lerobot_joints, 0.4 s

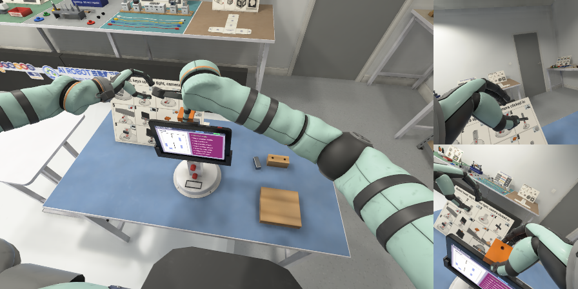R joints 72 6 -54 85 62 -102 117, 480 162 352, 0 34 -94, 100 0 0, 40, tips 13 13 105, 18 65 106, 3 67 105. L joints 44 83 -56 102 -115 5 -124, 551 299 362, 35 -61 -71, -91 -7 -40, 32, tips 12 -17 104, 17 -61 105, 4 -61 105. Torso joints 349. Base. Camera 87 16 732, 61 10 -79, 16 -99 0
{"right_j1.pos": 72.1, "right_j2.pos": 6.4, "right_j3.pos": -54.0, "right_j4.pos": 85.3, "right_j5.pos": 62.1, "right_j6.pos": -101.6, "right_j7.pos": 116.7, "right_grip.pos": 50, "right_thumb_x.pos": 12.6, "right_thumb_y.pos": 12.7, "right_thumb_z.pos": 104.6, "right_index_x.pos": 18.3, "right_index_y.pos": 64.5, "right_index_z.pos": 105.7, "right_middle_x.pos": 3.0, "right_middle_y.pos": 66.8, "right_middle_z.pos": 104.7, "left_j1.pos": 44.2, "left_j2.pos": 83.0, "left_j3.pos": -55.5, "left_j4.pos": 102.4, "left_j5.pos": -114.8, "left_j6.pos": 4.6, "left_j7.pos": -123.9, "left_grip.pos": 39, "left_thumb_x.pos": 12.5, "left_thumb_y.pos": -17.1, "left_thumb_z.pos": 104.2, "left_index_x.pos": 17.3, "left_index_y.pos": -61.5, "left_index_z.pos": 104.8, "left_middle_x.pos": 3.8, "left_middle_y.pos": -61.5, "left_middle_z.pos": 105.0, "t1.pos": 348.6, "forward.pos": 0.0, "left.pos": 0.0, "turn_left.pos": 0.0}

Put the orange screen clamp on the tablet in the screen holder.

{"right_j1.pos": 71.9, "right_j2.pos": 6.3, "right_j3.pos": -54.1, "right_j4.pos": 85.3, "right_j5.pos": 61.8, "right_j6.pos": -101.4, "right_j7.pos": 116.6, "right_grip.pos": 32, "right_thumb_x.pos": 14.6, "right_thumb_y.pos": 23.1, "right_thumb_z.pos": 103.0, "right_index_x.pos": 17.6, "right_index_y.pos": 53.6, "right_index_z.pos": 103.7, "right_middle_x.pos": 3.0, "right_middle_y.pos": 67.8, "right_middle_z.pos": 104.7, "left_j1.pos": 44.3, "left_j2.pos": 83.1, "left_j3.pos": -55.7, "left_j4.pos": 102.5, "left_j5.pos": -114.6, "left_j6.pos": 4.4, "left_j7.pos": -123.9, "left_grip.pos": 40, "left_thumb_x.pos": 12.5, "left_thumb_y.pos": -17.2, "left_thumb_z.pos": 104.2, "left_index_x.pos": 17.3, "left_index_y.pos": -61.9, "left_index_z.pos": 104.5, "left_middle_x.pos": 3.8, "left_middle_y.pos": -61.5, "left_middle_z.pos": 105.0, "t1.pos": 348.7, "forward.pos": 0.0, "left.pos": 0.1, "turn_left.pos": 0.0}
